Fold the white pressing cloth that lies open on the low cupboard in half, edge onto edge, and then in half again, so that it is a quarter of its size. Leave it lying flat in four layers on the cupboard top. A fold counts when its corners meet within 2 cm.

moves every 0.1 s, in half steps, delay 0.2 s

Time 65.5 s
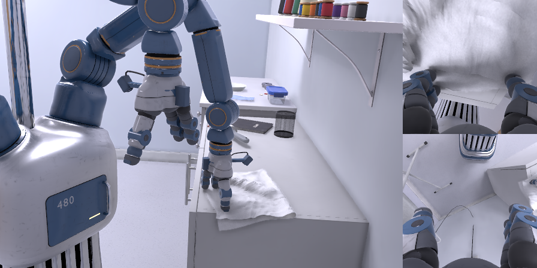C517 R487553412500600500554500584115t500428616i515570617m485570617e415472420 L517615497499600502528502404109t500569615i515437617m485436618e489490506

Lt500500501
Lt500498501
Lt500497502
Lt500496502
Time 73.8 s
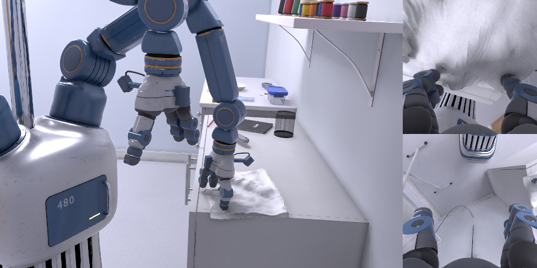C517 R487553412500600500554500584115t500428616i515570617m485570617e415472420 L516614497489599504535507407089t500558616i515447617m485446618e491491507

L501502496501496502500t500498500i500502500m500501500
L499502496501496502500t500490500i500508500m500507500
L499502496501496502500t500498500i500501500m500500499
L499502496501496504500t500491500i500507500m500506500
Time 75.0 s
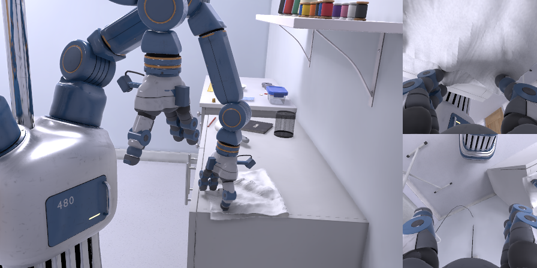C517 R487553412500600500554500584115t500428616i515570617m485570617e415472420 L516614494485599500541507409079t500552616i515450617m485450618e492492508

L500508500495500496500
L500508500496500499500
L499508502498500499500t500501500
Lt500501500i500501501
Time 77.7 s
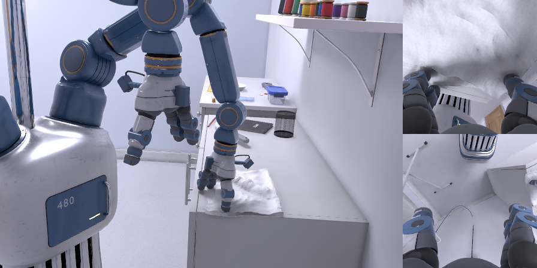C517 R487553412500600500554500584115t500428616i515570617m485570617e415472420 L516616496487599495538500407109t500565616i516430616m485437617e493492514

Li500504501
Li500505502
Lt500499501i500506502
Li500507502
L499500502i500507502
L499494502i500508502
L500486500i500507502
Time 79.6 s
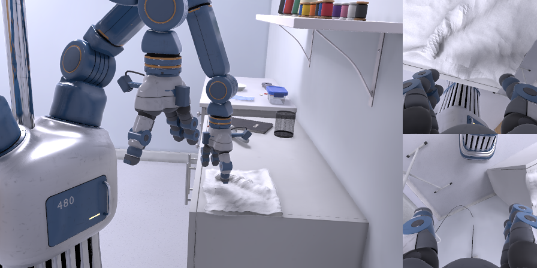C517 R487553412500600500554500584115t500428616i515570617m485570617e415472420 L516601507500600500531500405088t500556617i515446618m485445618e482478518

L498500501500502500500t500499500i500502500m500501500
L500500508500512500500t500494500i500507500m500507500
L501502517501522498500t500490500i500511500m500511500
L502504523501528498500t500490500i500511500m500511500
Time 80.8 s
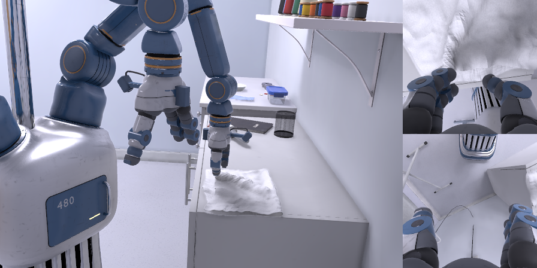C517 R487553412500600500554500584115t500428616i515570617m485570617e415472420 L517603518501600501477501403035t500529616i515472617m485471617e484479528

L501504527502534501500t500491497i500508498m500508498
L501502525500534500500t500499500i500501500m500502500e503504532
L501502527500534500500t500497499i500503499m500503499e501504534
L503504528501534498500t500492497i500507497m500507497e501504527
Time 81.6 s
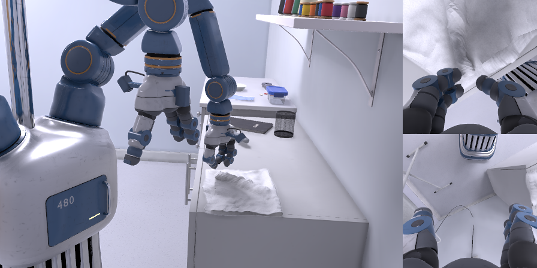C517 R487553412500600500554500584115t500428616i515570617m485570617e415472420 L518605530502600502431503428021t500522614i515478616m485478616e485481539

L501504525500534500500
L501502525501532498500
L502502523501530498500
L501502519500524500500
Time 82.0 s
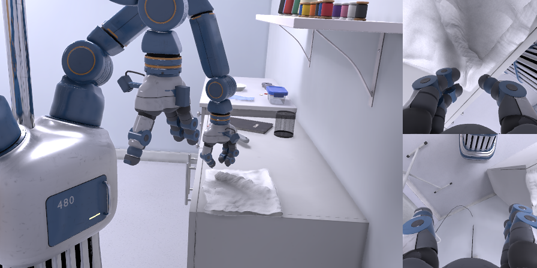C517 R487553412500600500554500584115t500428616i515570617m485570617e415472420 L519606535503600501415503448027t500525616i515476617m485476617e484482544

L501502513500518500500
L500502508500510500500
L499500502
hold
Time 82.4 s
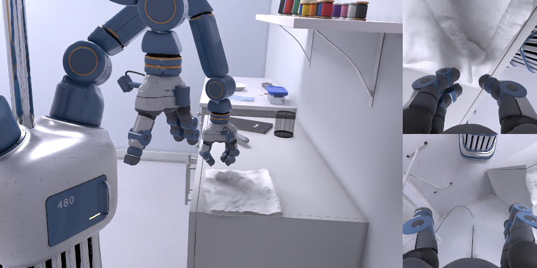C517 R487553412500600500554500584115t500428616i515570617m485570617e415472420 L519606539503600501408504461027t500526616i515476617m485476617e484483547

hold
L505500505500496500500t500503500i500497500m500497500
L511502511500494500500t500509500i500492500m500491500
L515504514499494502500t500514500i500486500m500486500
L514506516499492502500
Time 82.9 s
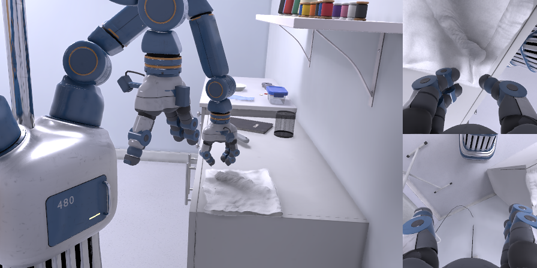C517 R487553412500600500554500584115t500428616i515570617m485570617e415472420 L520606539503600501409504459029t500527616i515475617m485475617e484483548

L516506517499490502500m500491500
L515504519499490502500
L515504519499492502500
L518504517499492502500
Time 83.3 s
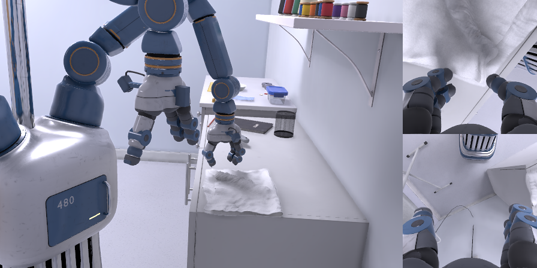C517 R487553412500600500554500584115t500428616i515570617m485570617e415472420 L523608543502600501411502454054t500539616i515463617m485463617e486486551

L516506517499492502500
L514506516499492502500
L511508511501494502500
L508512508501494502500
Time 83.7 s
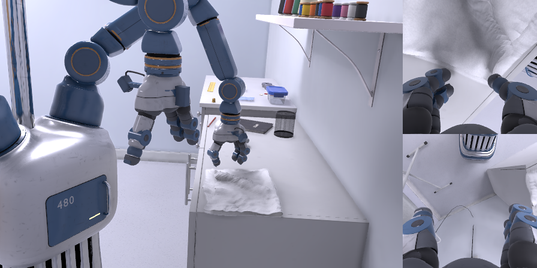C517 R487553412500600500554500584115t500428616i515570617m485570617e415472420 L527609547500600500415500448056t500540616i515461617m485461617e487489553

L505516504503496503500
L503518503505500504500
L500518500507500504500
L500516500505500504500
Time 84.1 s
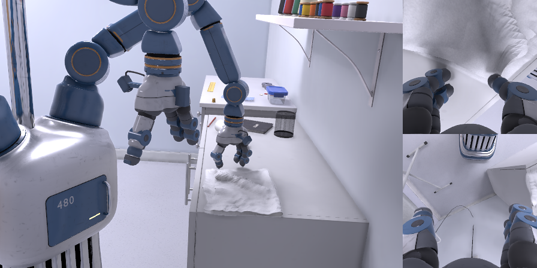C517 R487553412500600500554500584115t500428616i515570617m485570617e415472420 L529612548497600502416499445056t500540616i515461617m485461617e490492552

L500512500503500503500
L498510499503500503500
hold
L498506499
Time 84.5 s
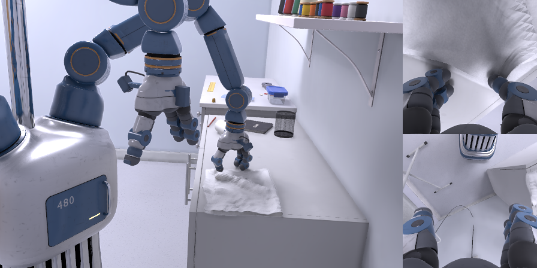C517 R487553412500600500554500584115t500428616i515570617m485570617e415472420 L529615548495600506416499445056t500540616i515462617m485461617e493494549

Li500500501
hold
hold
L498504501500500500500
L498502499502500499500
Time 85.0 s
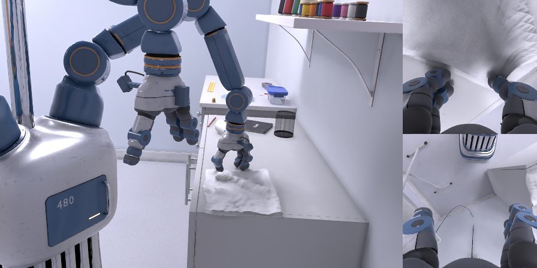C517 R487553412500600500554500584115t500428616i515570617m485570617e415472420 L529615548495600507416499445056t500540616i515461617m485461617e493494549

L498500499502502499500
L498500499502504499500
L498500499501506498500t500497500i500503500m500502500
L499500498t500495499i500505499m500504499
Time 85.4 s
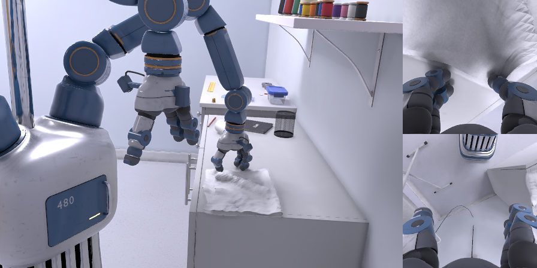C517 R487553412500600500554500584115t500428616i515570617m485570617e415472420 L529615548497600508416501446056t500540616i515461618m485461617e493493548

L498502499500504500500t500494499i500506499m500505499
L500504500
L500506500499502502500i500502500m500503500
L499506502499502502500t500499500
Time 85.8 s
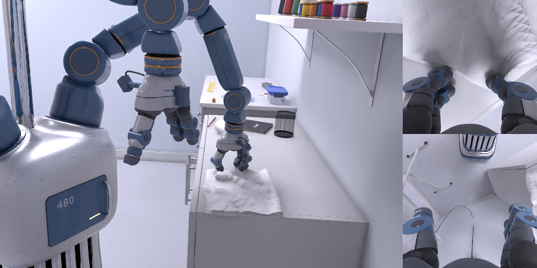C517 R487553412500600500554500584115t500428616i515570617m485570617e415472420 L529615548497600508414501449047t500535615i515466617m485465617e493493548

L497506503499506502500t500502501i500498501m500499501
L495506503499510502500t500507501i500494501m500494501
L493506502499512502500t500509501i500491501m500491501
L493506504500512500500t500510501i500491501m500492500
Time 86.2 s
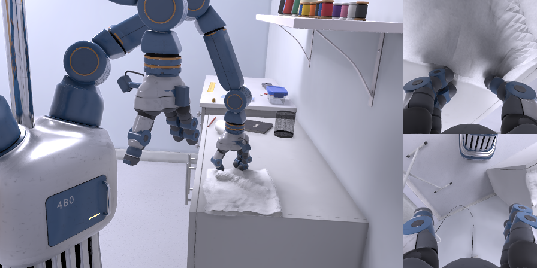C517 R487553412500600500554500584115t500428616i515570617m485570617e415472420 L528615548496600508412500453047t500535615i515466617m485465617e492494549

L495508505500512500500t500509501i500491501
L495508505501512502500t500507500i500491500
L495508505501508502500t500506500i501492500
L495508503500506500500i501492500
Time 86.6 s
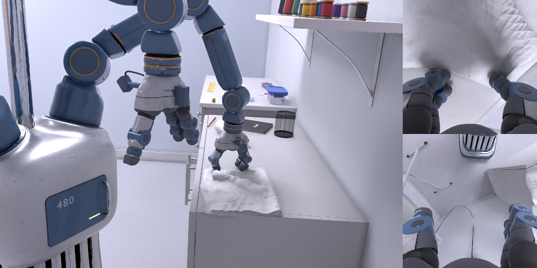C517 R487553412500600500554500584115t500428616i515570617m485570617e415472420 L528615548497600508408500461062t500544616i515460617m485458617e492493549

L497506503500504500500i501492501
hold
hold
Li500497501m500501500
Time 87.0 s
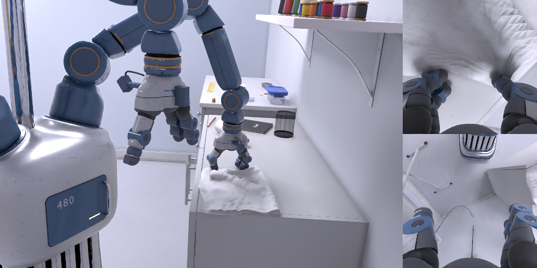C517 R487553412500600500554500584115t500428616i515570617m485570617e415472420 L527615549498600508407501464068t500547616i515456617m485457617e492493550

Lt500496500i500502501m500503500
Lt500492499i500506500m500505499
Lt500490499i500508500m500507499
L498498501
L496486501
L500474500t500498500i500505500m500503500
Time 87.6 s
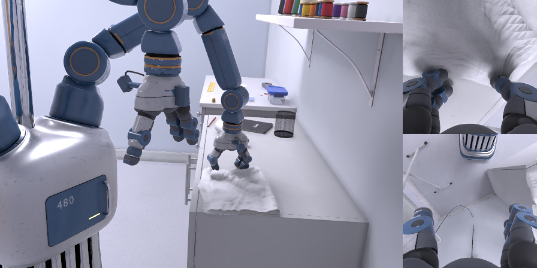C517 R487553412500600500554500584115t500428616i515570617m485570617e415472420 L527615549498600508407501464057t500541615i515459617m485462617e492493550

L501468498t500504501i500497500m500496501e483482510
L497470495500494500500t500507501i500494500m500493501
L497478495498492499500t500506501
hold
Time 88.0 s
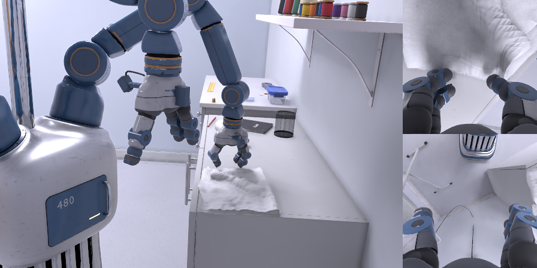C517 R487553412500600500554500584115t500428616i515570617m485570617e415472420 L527610549497600508407500463053t500539615i515463617m485463617e488489551

hold
L501494490496510499500
L503486480494522498500t500506500i500493500m500494500
L502482478492526498500t500512500i500488500m500488500
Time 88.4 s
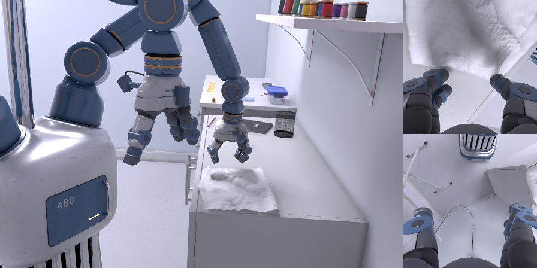C517 R487553412500600500554500584115t500428616i515570617m485570617e415472420 L527608548497600507408500462063t500544616i515458617m485458617e487488551

L503482476492528498500t500516500i500483500m500484500
L504484478494524498500t500518500i500482500m500481500
L502490484494520498500t500518499i500480500m500483500
L500496492496528501500t500514499i500486500m500489500
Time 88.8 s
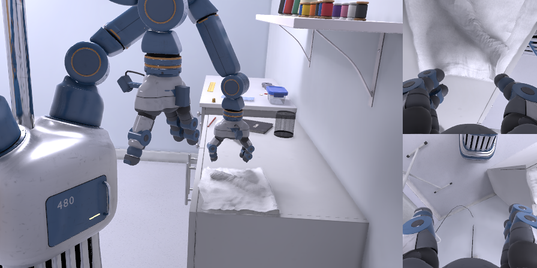C517 R487553412500600500554500584115t500428616i515570617m485570617e415472420 L528604542500600502402500481086t500555616i515446617m485446618e485486553

L499498498500542500500m500492499
L500500500500562500500
L500500500500582500500
L499500502500590500500
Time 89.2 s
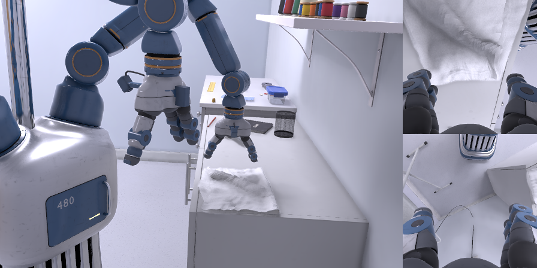C517 R487553412500600500554500584115t500428616i515570617m485570617e415472420 L528603541500600500400500508115t500572615i515429617m485431618e484486555

L498500499500588500500
L498498499500570500500
L499500498500552500500
L503500482500538500500
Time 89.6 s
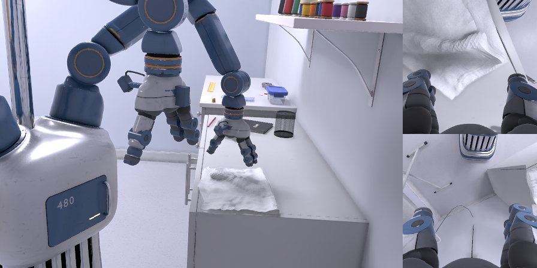C517 R487553412500600500554500584115t500428616i515570617m485570617e415472420 L528603541500600500426500567115t500572615i515429617m485430617e484488559

L505502466500530500500
L507502452500532500500e515512492
L507502446500534500500
L507504444500536500500
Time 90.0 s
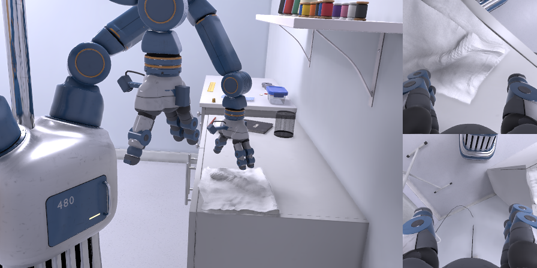C517 R487553412500600500554500584115t500428616i515570617m485570617e415472420 L529603536500600500449500586115t500572615i515429617m485430617e486489558

L509504444500536500500
L508506448500532500500
L506508456500526500500
L502516469500518500500
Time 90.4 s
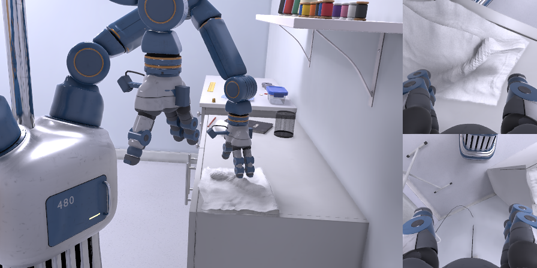C517 R487553412500600500554500584115t500428616i515570617m485570617e415472420 L531604523500600500474500596115t500572615i515429617m485430617e490493553

L500522484498512499500
L500528494
L500528500
L500528500
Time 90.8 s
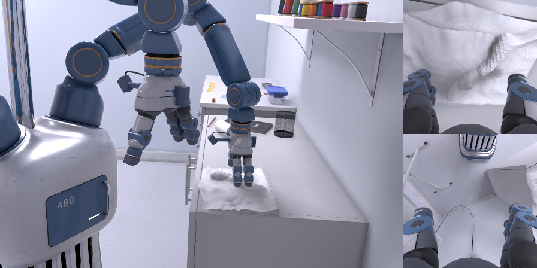C517 R487553412500600500554500584115t500428616i515570617m485570617e415472420 L531608517500600500486500599115t500572615i515429617m485430617e493497551

L500526500
L500522500
L500514500
L499508502
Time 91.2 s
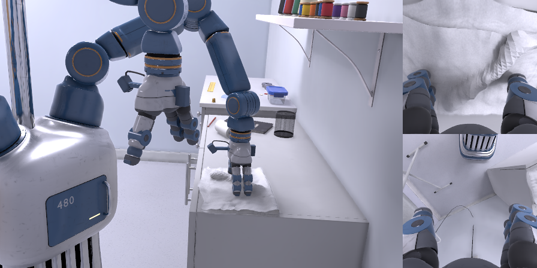C517 R487553412500600500554500584115t500428616i515570617m485570617e415472420 L532615517500600500486500599115t500572615i515429617m485430617e496500550

hold
hold
hold
L502504501500488500500t500499501
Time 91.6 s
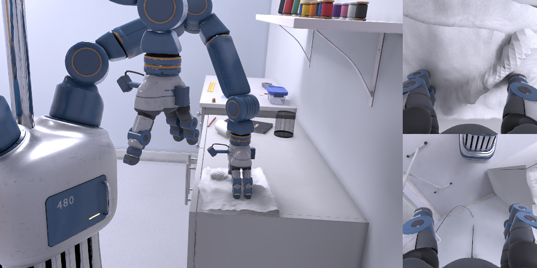C517 R487553412500600500554500584115t500428616i515570617m485570617e415472420 L532616517500600499486501599115t500573615i516429617m485430617e496501550

L504504501500476500500
L506504502502468501500i499501500
L508504502502464501500t500498501
L510504503500462500500
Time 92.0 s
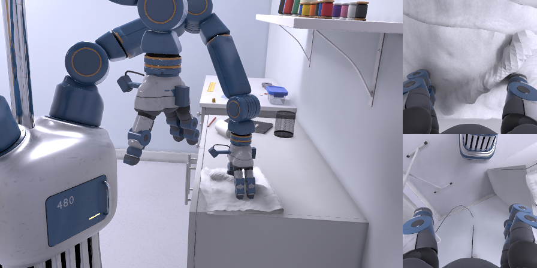C517 R487553412500600500554500584115t500428616i515570617m485570617e415472420 L533616517500600500472500596115t500573615i516429617m485429617e496501549

L510504503500460500500m500500501
L508504502500460500500t500498501e503506497
L508504500500462500500
L510504501500462500500i499501501
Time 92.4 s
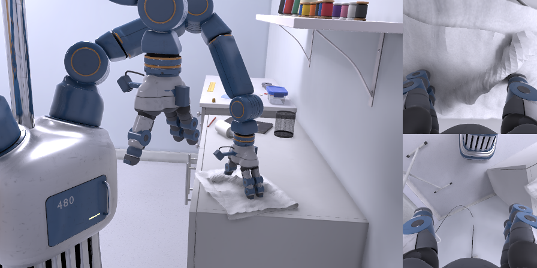C517 R487553412500600500554500584115t500428616i515570617m485570617e415472420 L535616517500600500446500584115t500572615i515429617m485428617e497501547

L510504501500460500500m499502501
L508504500499460502500t500498501
L508504502499460502500m499502500
L506506502500460500500t500498501m499502500
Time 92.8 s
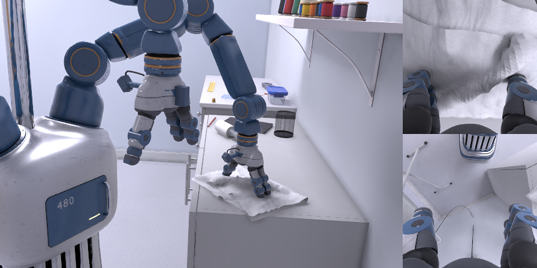C517 R487553412500600500554500584115t500428616i515570617m485570617e415472420 L537616517500600500424500565115t500572615i515429617m485429618e497501546

L504506501500460500500m499502500
L502504501500460500500
L500506500500462500500
L500506500500462500500
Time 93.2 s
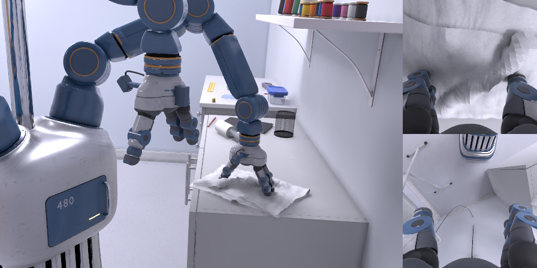C517 R487553412500600500554500584115t500428616i515570617m485570617e415472420 L538616517500600500409500540115t500572615i515429617m485430617e498500543

L498504499500460500500i499502500
L498504499499460502500
L500506500499460502500
L498506499500460500500
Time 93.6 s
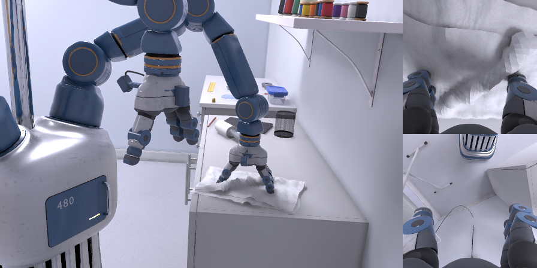C517 R487553412500600500554500584115t500428616i515570617m485570617e415472420 L538616517500600500401500513115t500572616i515430617m485430617e498500541

L498504499500460500500t500498500
L498504499500460500500t500497501i500500501
L500504500502460501500
L498504499500462500500t500496502e502502492
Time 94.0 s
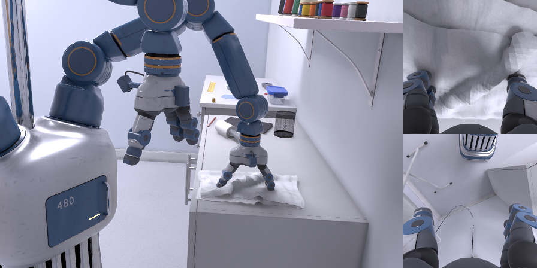C517 R487553412500600500554500584115t500428616i515570617m485570617e415472420 L538616517500600500401500484115t500571615i515430617m485430617e498499538

L498506499500462500500t500496502m499501501
L498506499500460500500t500495502
L498506499500460500500t500494503
L499506498500460500500t500493503
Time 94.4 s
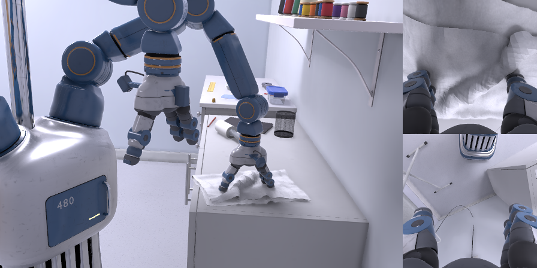C517 R487553412500600500554500584115t500428616i515570617m485570617e415472420 L538616516500600500410500456115t500570616i515429617m484429617e498498535

L499506498500460500500
L496506493500460500500t500494502i499502500m500501500
L492508492502460501500
L491508487502460499500t500495501
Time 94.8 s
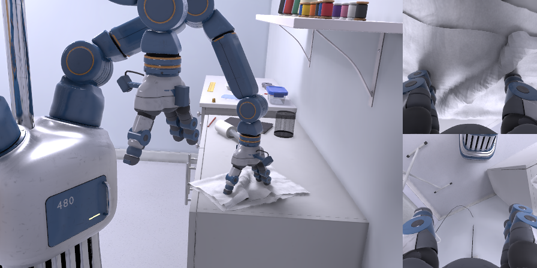C517 R487553412500600500554500584115t500428616i515570617m485570617e415472420 L538615515500600499426499432114t500566618i515429618m484430618e498497533

L489508487502460499500t500496501
L490508485502462499500
L490508485502462499500
L490508485502460499500m501500500
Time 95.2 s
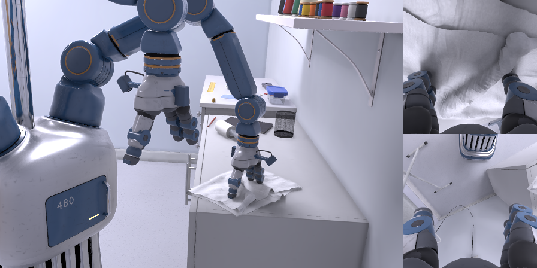C517 R487553412500600500554500584115t500428616i515570617m485570617e415472420 L536615512500600499449499414111t500564618i515431617m484430617e497496528

L490508485502460499500i500499500
L490508485502460501500
L489508487502460501500
L489508487504462499500
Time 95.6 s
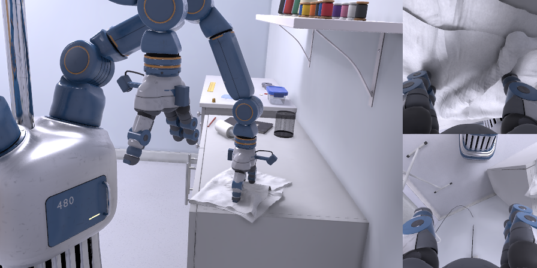C517 R487553412500600500554500584115t500428616i515570617m485570617e415472420 L534615509500600498476498403111t500563619i515430617m485430617e496495523

L489508487504464499500i501501501m499500501
L493508490502472501500e499502481
L494508492502480501500e501504488
L495508496504488501500i500501500
